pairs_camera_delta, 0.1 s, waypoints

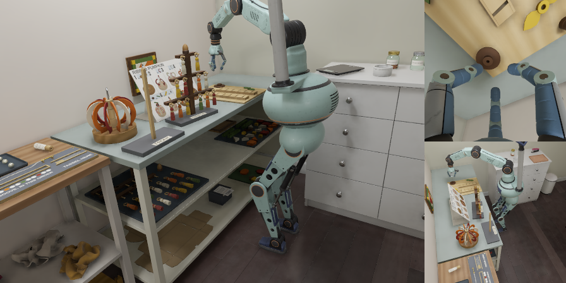R 28 -482 2050, 5 88 47, -98 -5 20, 46, tips 0 -31 147, 27 16 147, -27 16 146. Base. Camera 1283, -7 -91 -40

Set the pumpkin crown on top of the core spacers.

position x=+4 y=+15 z=+24 rotation rx=+0.7 ry=-0.7 rz=-0.1 grip=-1 thumb thumb_x=+0 thumb_y=+0 thumb_z=+0 index index_x=+0 index_y=+0 index_z=+0 middle middle_x=+0 middle_y=+0 middle_z=+0
